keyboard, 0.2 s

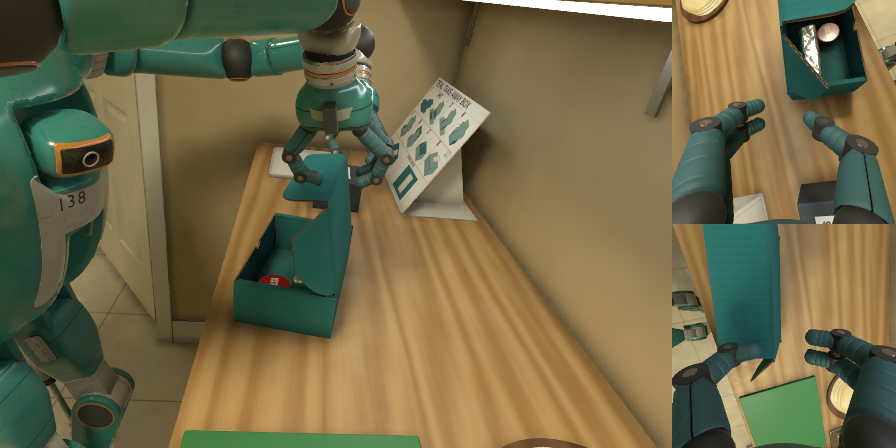R 32 230 564, 19 95 24, 98 -17 -10, 43, tips 0 -31 130, 12 29 130, -12 28 130. L 70 283 819, 8 81 -58, -93 27 25, 42, tips 0 30 146, 12 -29 147, -12 -29 147. Base. Camera 466, 5 46 89, 99 -11 0

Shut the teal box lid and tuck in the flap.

R> r1 s42 i5 q2 x2 thumb 0 1 -1
